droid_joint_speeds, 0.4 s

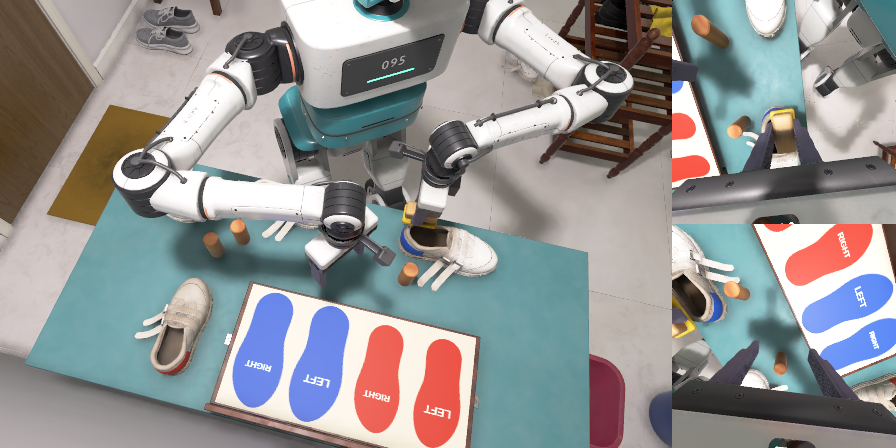R joints 100 50 -91 113 -82 93 -137, 414 -205 145, 1 1 -100, 35 -94 -1, 91. L joints 97 15 -89 107 98 -91 -33, 360 3 130, -1 0 -100, -82 57 1, 33. Torso joints 302. Base. Camera 659 -340 961, -37 18 -91, 37 93 3

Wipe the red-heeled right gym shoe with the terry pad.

[-0.06, 0.69, 0.03, -0.13, -0.12, 0.10, -0.09, 0.29, 0.00, -0.02, 0.00, 0.05, -0.03, 0.02, 0.07, 1.00, 0.000, 0.000, 0.000, 0.000]
